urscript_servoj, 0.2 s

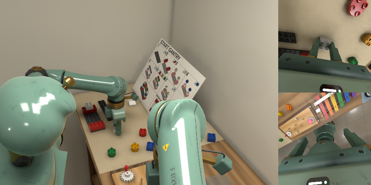R joints 138 27 -85 105 -99 126 -141, 403 -83 319, 0 0 -100, 0 -100 0, 110. L joints 117 110 -112 118 113 -101 52, 320 526 21, 1 0 -100, 19 -98 0, 30. Torso joints 215. Base. Camera 304 -441 821, 9 84 -54, 99 -10 1
servoj([2.4040, 0.4742, -1.4760, 1.8389, -1.7297, 2.1959, -2.4650]) # right
rq_move(0) # right
servoj([2.0478, 1.9131, -1.9516, 2.0581, 1.9684, -1.7595, 0.9071]) # left
rq_move(185) # left
set_torso([0.215])
set_base([0.000, 0.000, 0.0000])

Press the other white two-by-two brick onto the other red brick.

servoj([2.0451, 1.9119, -1.9442, 2.0585, 1.9747, -1.7652, 0.9101]) # left
rq_move(208) # left
